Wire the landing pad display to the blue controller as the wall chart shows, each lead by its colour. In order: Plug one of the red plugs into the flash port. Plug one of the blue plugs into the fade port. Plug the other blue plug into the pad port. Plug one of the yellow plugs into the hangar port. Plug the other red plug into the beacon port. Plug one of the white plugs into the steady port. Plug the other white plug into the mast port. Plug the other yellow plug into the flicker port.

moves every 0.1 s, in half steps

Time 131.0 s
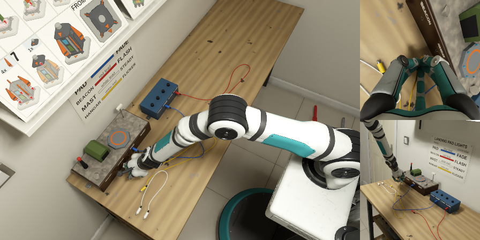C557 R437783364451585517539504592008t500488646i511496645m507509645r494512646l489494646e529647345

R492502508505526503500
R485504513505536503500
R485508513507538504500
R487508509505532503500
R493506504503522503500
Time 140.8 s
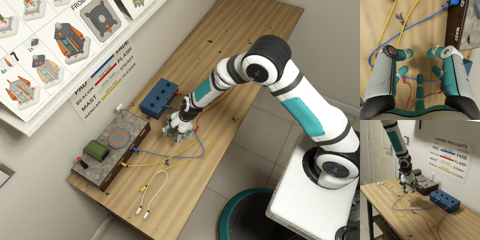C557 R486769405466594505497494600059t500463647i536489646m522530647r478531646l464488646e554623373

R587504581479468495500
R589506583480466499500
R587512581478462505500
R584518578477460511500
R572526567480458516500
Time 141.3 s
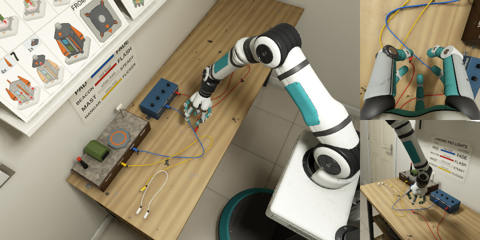C557 R511772428469591473461514591059t500463647i536489646m522530647r478531646l464488646e567633395

R555530553484460517500
R532528528486468513500
R514522510491478510500
R504512501497488505500
R502502499500496502500
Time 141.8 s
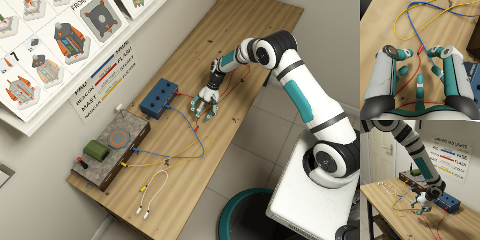C557 R519778435469583455437517576059t500463647i536489646m522530647r478531646l464488646e571648405

hold
hold
hold
hold
R499498498
hold
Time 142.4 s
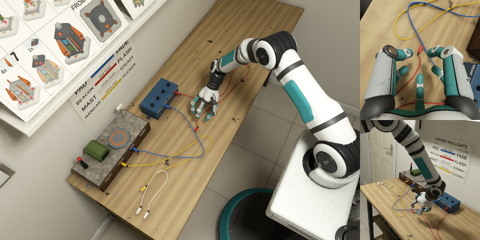C557 R519778435469584455437517576059t500463647i536489646m522530647r478531646l464488646e571648405

R499498498
hold
hold
R500500498t500501500
R495508488t500505500i497501500m498497500r502497500l503501500
R488516481t500508500i493502500m496494500r504495500l507502500
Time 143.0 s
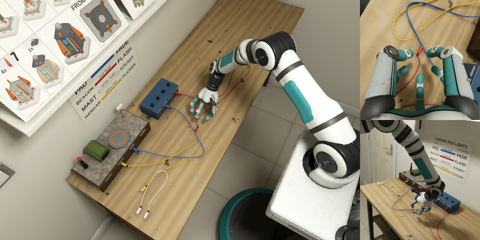C557 R518779433469584455437517576055t500466647i534489646m521529647r479530646l465489647e570648405

R485520476t500510500i490503500m494492500r505492500l510503500
R486522474500498502500t500506500i490503500m494492500r506491500l511504500
R487524476t500506500i495501500m497496500r503496500l505502500
R489526479498498501500i496501500m497496500r503496500l504502500
R488526481t500503499i497501499m498497499r502498499l503501499
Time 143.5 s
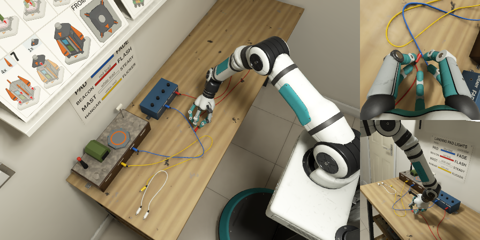C557 R514786427469583453436518574034t500476647i524492647m515520647r485521646l476492647e567652405

R490528481500498500500t500505497i493503497m496494497r504495497l507502497
R493524486t500500499i499501500m499500500r501499500l501500500
R497520489t500499501i501500501
R498514493500500502500
R499510496t500499501m501501501
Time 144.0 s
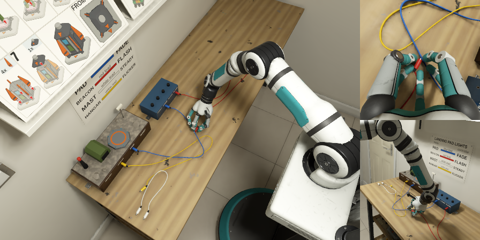C557 R512792425469583453435517574031t500476646i522493646m513519646r486520646l478493646e564657405

R500506498m501500500
hold
hold
R502502499t500502500i498500500m499499500r500499501l501501500
R504504501t500505500i495501500m497496500r502497500l504502500
R503506503t500509500i492502500m495493500r504494500l507503500
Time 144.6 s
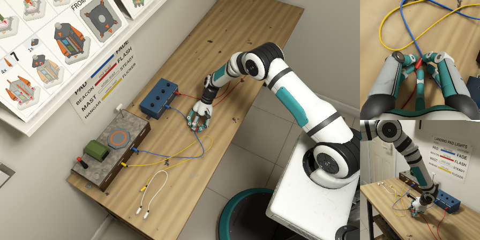C557 R512793425468583453435517574026t500479647i520493647m513517647r489517646l481493646e564658405

R503508503t500510500i490503500m494491500r505492501l509504501
R504506501t500505500i495502500m497496500r504493501l501501501
R504506499t500504500i494502500m497495500r499498501l496500501
R504508499t500504498i495502497m497496497r500496497l504504497
Rt500506497i493502496m495494496r501494496l506505497
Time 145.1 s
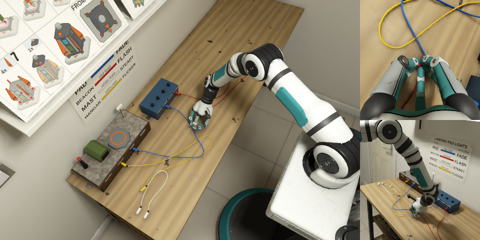C557 R513795426468582453435517574009t500488646i512496647m508510646r494512646l488493645e564660405

R504506499i494502496r501494497l506505498
R504508499
hold
hold
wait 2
R502502499
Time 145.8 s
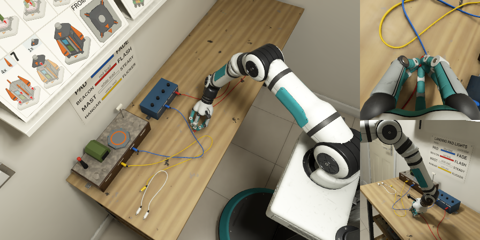C557 R513795426468582453435517574008t500489646i512496646m507509646r495512645l489494646e565660406

R504496499
R505492503
R508490508
R510488509
R510488509
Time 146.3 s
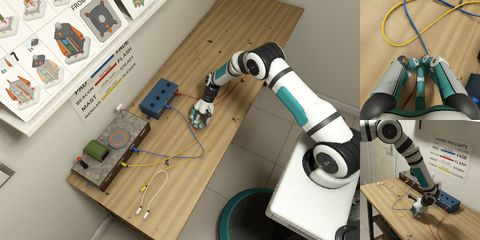C557 R514793428468582453435517574007t500489646i511496646m507509645r494512646l489494646e566659406

R506484508
R504480507
R503474503
R504472501
R504472499
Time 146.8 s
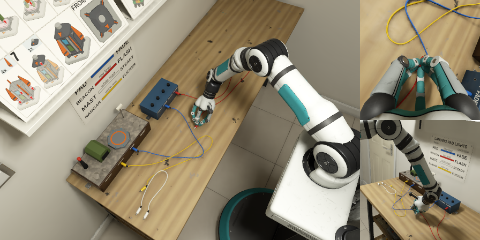C557 R515788429468582453435517574007t500489646i511496646m507509645r494512646l489494646e567655406

R502476500
R500486498
R500494498
hold
hold
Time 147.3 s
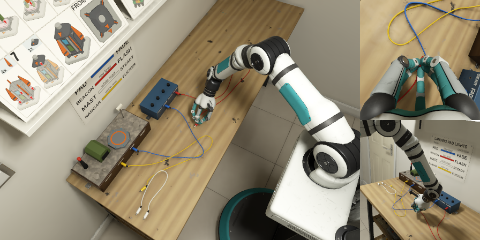C557 R515785429469582453435517574007t500489646i511496646m507509645r494512646l489494646e567652405

R498476493500512500500
R488452483501526502500
R465438458501538504500
R444438435501544504500
R428446423502542500500
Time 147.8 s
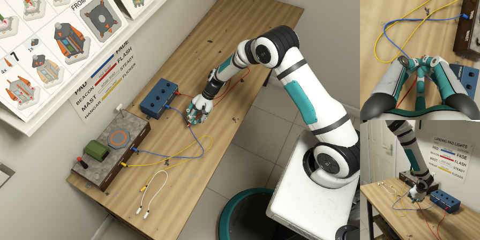C557 R507773422456582463456516588007t500489646i511496646m506509645r494512646l489494646e567637398

R423460417502538499500
R422470415504532499500
R422476415504530499500
R420482417504528499500
R418486416504526499500
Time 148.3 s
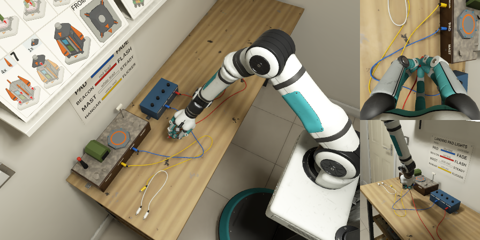C557 R483766398449584483488512599007t500489646i511496646m506509645r494512646l489494646e556625379

R418490416504524499500
R418496416504524499500
R417498418504524499500
R417502420502526499500
R415506419502528500500
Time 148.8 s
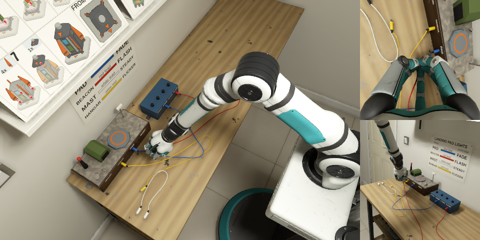C557 R462765378448586497509509599007t500489646i511496646m506509645r494512646l489494646e544625359

R414508421500528500500
R414514423498530501500
R419518429497530503500
R441516446499524504500
R462508470499518504500
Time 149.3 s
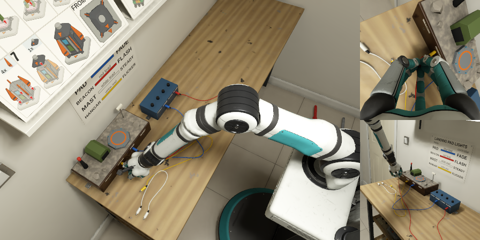C557 R439771358449585511536510593007t500489646i511496646m506509645r494512646l489494646e534635344

R473506483499514504500
R476510482499512504500
R476510480499512504500
R476510480499512504500
R468518478499516504500
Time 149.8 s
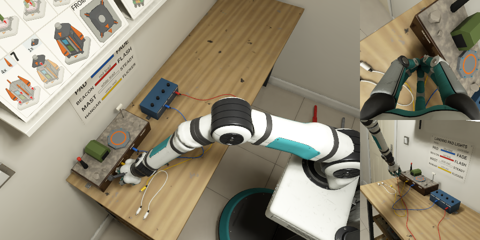C557 R431774353448584516547512587007t500489646i511496646m506509645r494512646l489494646e530642339

R453538472497528505500
R449548471494532507500
R463546483495526505500
R482532498495518503500
R496512501
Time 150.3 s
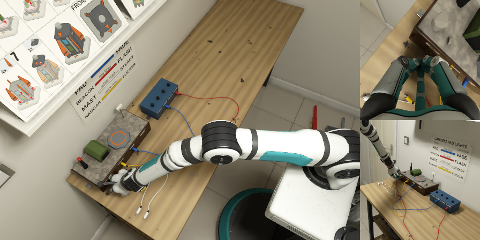C557 R422785349450584524565518574007t500489646i511496646m506509645r494512646l489494646e525659333

hold
hold
R504500501
hold
R501498504501500502500
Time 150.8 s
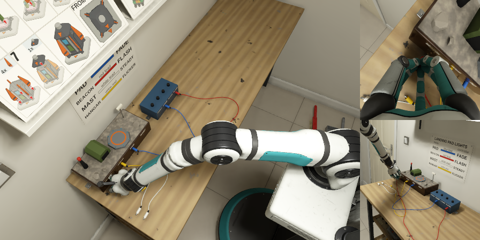C557 R421785349450583524565518574007t500489646i511496646m506509645r494512646l489494646e524659333

R496496507504498507500
R494496509504496509500
R492498508
R490498508
R492496506501500502500
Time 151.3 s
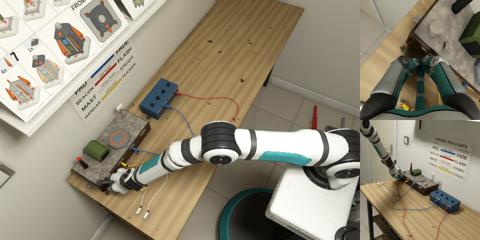C557 R418785351446581525563519576007t500489646i511496646m506509645r494512646l489494646e524661334

R497494505504502507500
R501496504505502512500
R501496502507504514500
R502498500508504516500
R502498500511506521500
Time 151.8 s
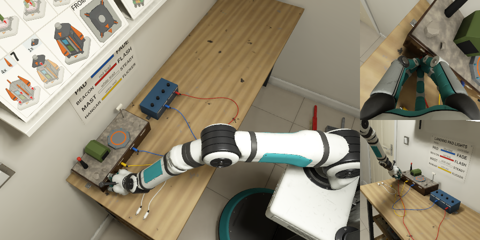C557 R418785351438572531563521575007t500489646i511496646m506509645r493512646l488495646e524662332

R502498500514508526500
R502498500514506528500
R500498500514506528500
R500498502514508526500
R500498502514508526500
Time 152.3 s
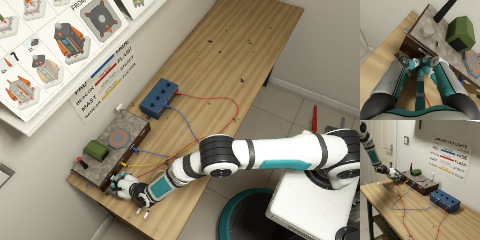C557 R419786351427552543562526574007t500490646i511497646m506509645r493512646l487495647e523668328

R500494502510504519500
hold
hold
hold
hold
Rt500504498i494502497m497496497r504492496l509504495
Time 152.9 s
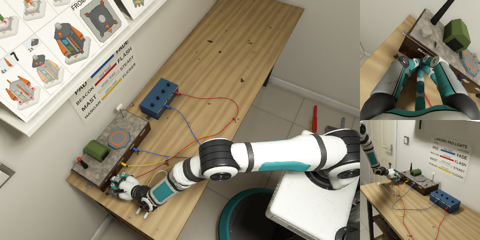C557 R419785350424547545561527574007t500490646i511497645m506509645r493513646l487495647e523671326

R494492507
R492492508
R489492510
R487492511
R485492513
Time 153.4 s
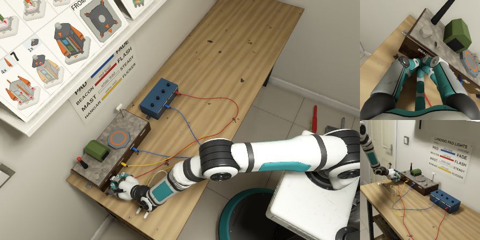C557 R418786351425548545561527574007t500490645i510497645m505509645r493513646l487495647e523671326

R482490514
R486494513
Rt500504498i493502496m497495497l509505495
Rt500505498i492502496m497494497r506491495l511506494
Rt500506497i491503495m496493496r506490494l512506493
Rt500506496i491503494m496493495
R487492509
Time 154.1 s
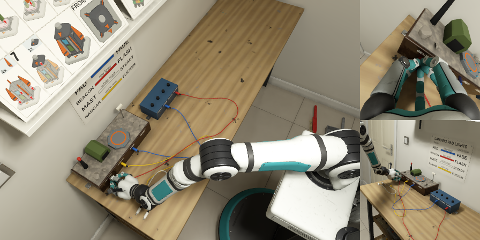C557 R418786351425548545562527574005t500491645i510497645m504508644r492512646l487493647e523672327

R495492505t500498499i499500498m501500499r502497497l504504496
R504492499t500483501i514495501m511513502r492509500l489499499
R509494498t500472503i524492502m516520503r487517501l478495500
R511496497t500477502i523493502m515520503r485519502l477495501
R514494495t500487500r486517501l485496501
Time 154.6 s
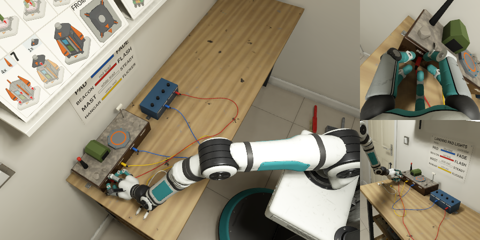C557 R418785351424547545561527574045t500467647i529491646m517524646r483524646l470490647e523671326

R514494493500500500500r490513500
R516492494499500498500i503499500m502503500r493508500
R516486494499498496500
R521476491501492486500
R526466488504484476500r502496501
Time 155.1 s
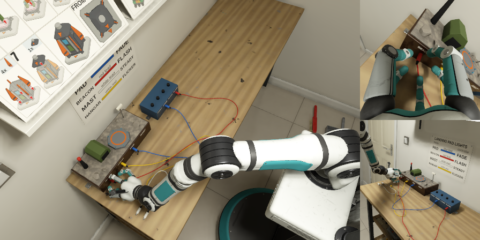C557 R422782349426551543561524576064t500463646i536489647m522530647r473537646l464489647e524664326

R534458486506474466500r504494500
R543460486508466459500r504494500
R545464484507460456500r503497500
R545470484504454458500
R545476484501450461500
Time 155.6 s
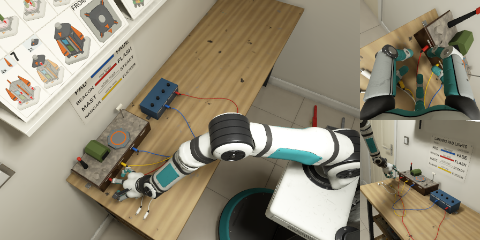C557 R432774344435571527541503591059t500463646i536489647m522530647r477531647l464488647e529643330

R542482488500452467500
R529490491499466479500
R515496496497482489500
R511498498498488493500
R510498500499490496500
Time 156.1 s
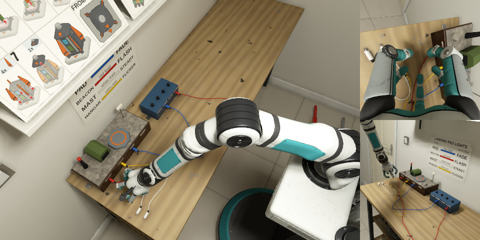C557 R439772341446584508511497599059t500462646i536489647m522530647r478531647l464488647e533636334

R512498501499490496500
R513498499499492496500
R512498501499492496500
R512498501499490496500
R511496498499490498500
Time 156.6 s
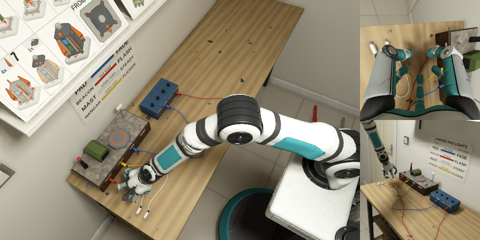C557 R441772340449586503502497600059t500462646i536489647m522530647r478531647l464488647e533635336

R509496496497490497500
R511498498497490497500
R515498499497486497500
R526500496494468492500
R533502492490450489500
